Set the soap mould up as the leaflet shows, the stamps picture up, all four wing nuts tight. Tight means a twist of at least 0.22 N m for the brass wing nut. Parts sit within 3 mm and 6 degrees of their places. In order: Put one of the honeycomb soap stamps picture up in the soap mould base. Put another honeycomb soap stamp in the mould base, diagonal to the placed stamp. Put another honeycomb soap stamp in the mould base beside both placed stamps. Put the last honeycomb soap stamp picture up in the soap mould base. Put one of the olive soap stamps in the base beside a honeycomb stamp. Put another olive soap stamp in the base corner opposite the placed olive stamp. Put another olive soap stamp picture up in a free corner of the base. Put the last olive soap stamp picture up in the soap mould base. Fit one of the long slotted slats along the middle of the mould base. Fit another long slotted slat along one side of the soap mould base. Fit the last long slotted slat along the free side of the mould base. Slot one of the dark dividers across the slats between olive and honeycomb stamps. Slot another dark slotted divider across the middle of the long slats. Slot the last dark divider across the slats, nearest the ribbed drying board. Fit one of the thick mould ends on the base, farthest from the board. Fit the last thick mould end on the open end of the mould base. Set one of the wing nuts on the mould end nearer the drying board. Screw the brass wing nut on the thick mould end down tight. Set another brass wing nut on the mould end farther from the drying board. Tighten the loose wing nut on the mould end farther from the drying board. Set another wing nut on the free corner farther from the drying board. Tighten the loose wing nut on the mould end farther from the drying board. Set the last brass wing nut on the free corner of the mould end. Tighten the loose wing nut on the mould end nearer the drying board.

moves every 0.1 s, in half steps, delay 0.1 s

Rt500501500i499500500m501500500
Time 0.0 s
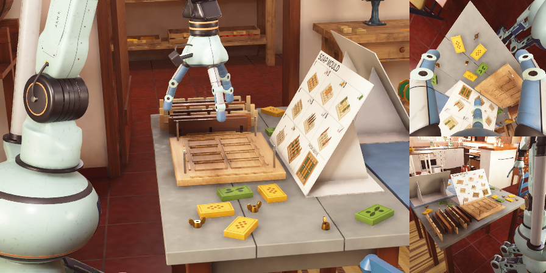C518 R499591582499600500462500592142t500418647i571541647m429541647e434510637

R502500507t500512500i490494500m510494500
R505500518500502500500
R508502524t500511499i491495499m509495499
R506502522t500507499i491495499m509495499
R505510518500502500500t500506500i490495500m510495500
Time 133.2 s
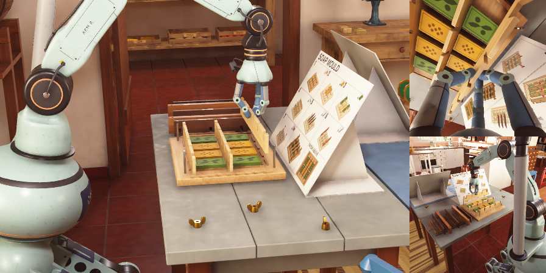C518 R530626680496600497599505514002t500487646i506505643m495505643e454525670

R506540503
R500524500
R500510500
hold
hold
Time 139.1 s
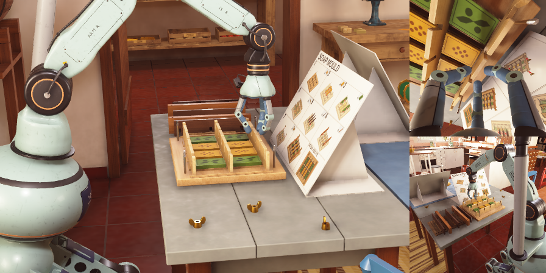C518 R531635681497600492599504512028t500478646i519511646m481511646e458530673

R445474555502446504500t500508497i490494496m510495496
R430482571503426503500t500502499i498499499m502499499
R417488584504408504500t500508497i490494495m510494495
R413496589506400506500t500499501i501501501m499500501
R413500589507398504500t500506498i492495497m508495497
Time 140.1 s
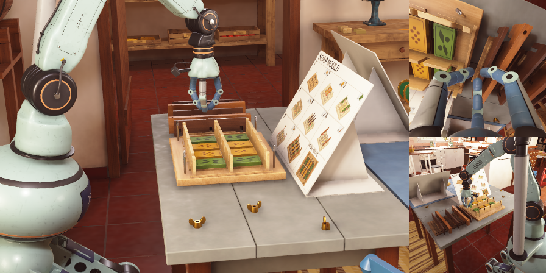C518 R495630720501600498505502600013t500484645i512507645m488507645e437516680

R482526519
R490522507t500499501
R497510503m499500501
R500502500
hold
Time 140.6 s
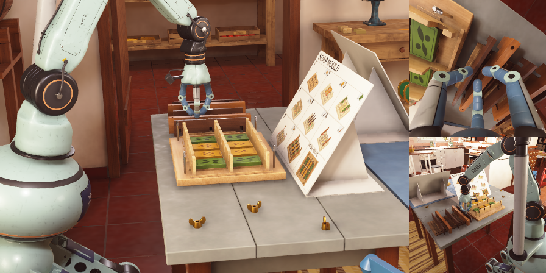C518 R489635725500600500492500600021t500481647i516509646m484509646e437517682

hold
hold
R499506499
R497512497
R497516497
R499518499
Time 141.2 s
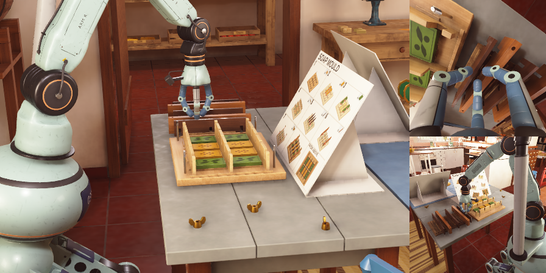C518 R489637725500600500493500600022t500481647i516509646m483509647e438518682

R500520500
R500518500t500501500m501500500
R500514500t500505498i496497498m506497497
R500512500t500504500i497498501m503498500
R500508500t500506497i494496497m507496496
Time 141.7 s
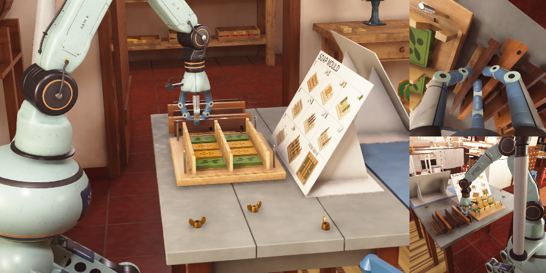C518 R489641724500600500493500600020t500482647i516509646m485509646e440519684

R500504500t500503501i499499501m502499501
Rt500499501i497498501m503498501
Rt500498501i503501502m501499502
Rt500502499i500500499m500499500
Rt500510495i491495494m509494494
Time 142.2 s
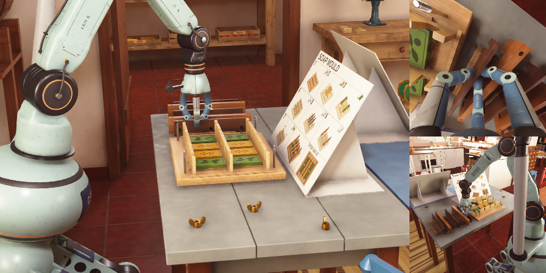C518 R489642724500600500493500600012t500484647i512507647m489507647e441519684

Rt500519491i480489487m518489487
Rt500521489i477486484m522486483
Rt500520489i483487488m517487487
Ri485487489
R500498500i483488487m516487487
R500494500m516486487
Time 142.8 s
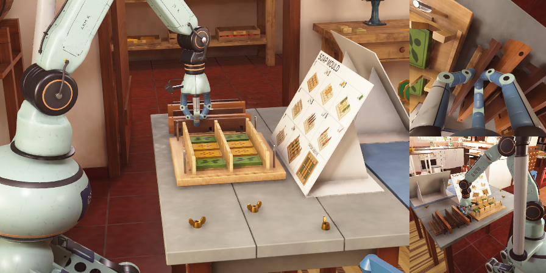C518 R489643724500600500493500600003t500487646i506506643m495506644e441519684

R500484500
R500476500m518487486
R500466500
R500458500
R501458501
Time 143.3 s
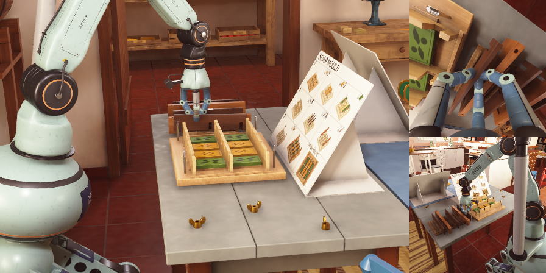C518 R489638724500600500493500600003t500488646i505506643m494506644e438518682

R500460500
R500470500
R500480500
hold
R500498500
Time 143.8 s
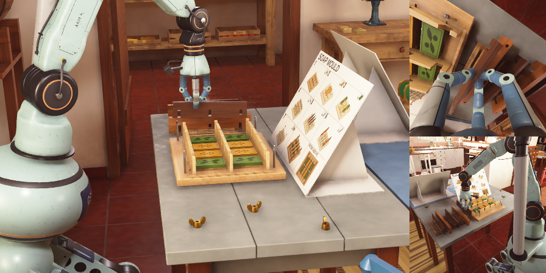C518 R489628724500600500493500600003t500488646i505506643m495506644e434515679

hold
hold
R500478497
R501456490
R504450476
R507456460499498499500
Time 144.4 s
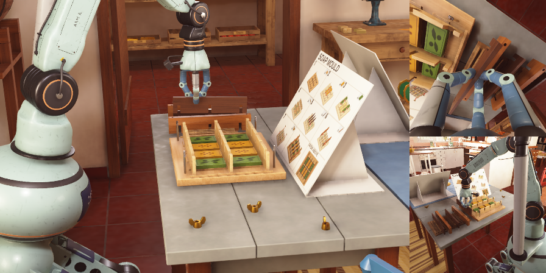C518 R489623724500600500493500600003t500488646i505506643m495506644e432514678

R510462440
R514468422499498499500
R514476403499498499500
R518484391497498497500
R521492379496496499500
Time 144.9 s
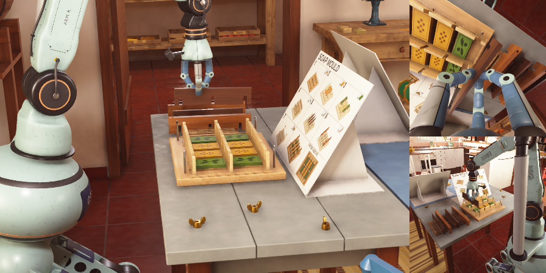C518 R492614705501600500491500600003t500488646i505506643m495506644e424510669

R521498371494496497500
R521506374
R518510382496498496500
R517518395
R515526412496498499500
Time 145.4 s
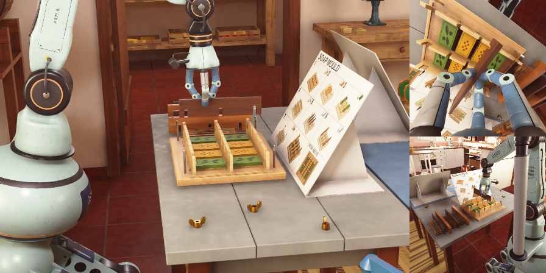C518 R497614673503600498488502599003t500488646i505506643m495506644e419508665

R512534435496498499500
R509540453
R505538474
R503528491
R499516499
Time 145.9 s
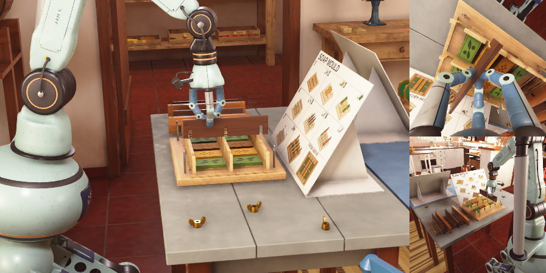C518 R500623656504600497487504599003t500488646i505506643m495506644e426510664

hold
hold
hold
hold
R500502500
R499506499
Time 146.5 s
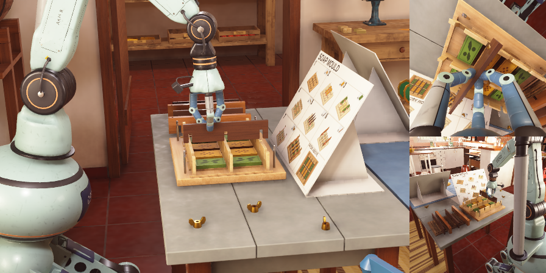C518 R499625656504600496487504599003t500488646i505506643m495506644e427511664

R500510497
R501512499
R500510500
R500510500
R500510500
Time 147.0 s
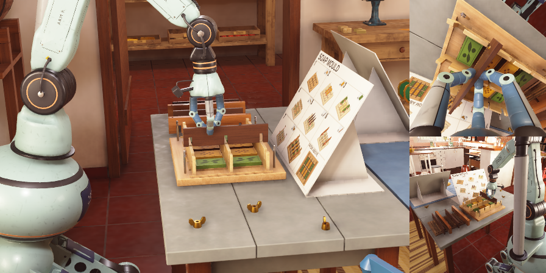C518 R499627656504600496487504599003t500488646i505506643m495506644e428511664

R500510500
R500510500
R500510500
R500510500
R499510501
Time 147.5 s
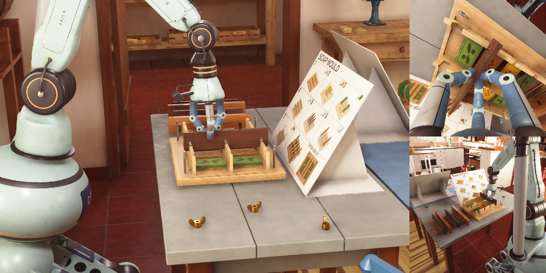C518 R499630656504600496487504599003t500488646i505506643m495506644e430512664

R499510501
R500510500
R501510499
R500510500
R500510500
